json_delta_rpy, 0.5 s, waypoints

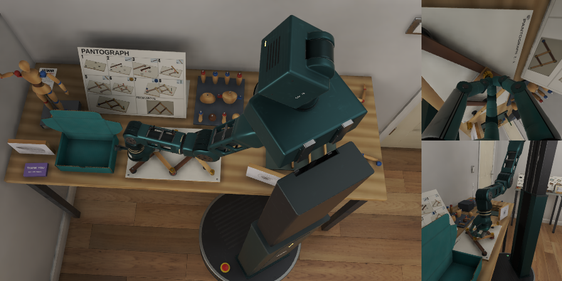R 403 269 870, 22 -44 -87, 37 -79 49, 0, tips 0 -5 152, 7 4 153, -7 4 154. Base. Camera -245 355 2328, 36 -19 -92, -48 -88 0

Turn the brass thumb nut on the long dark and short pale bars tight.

{"arm": {"position": {"x": 1.2, "y": -0.4, "z": -1.7}, "rotation": {"roll": -0.1, "pitch": 0.1, "yaw": 22.0}, "thumb": {"thumb_x": 0.0, "thumb_y": 2.0, "thumb_z": -0.9}, "index": {"index_x": -6.0, "index_y": -4.0, "index_z": -3.0}, "middle": {"middle_x": 7.0, "middle_y": -4.0, "middle_z": -4.0}}}
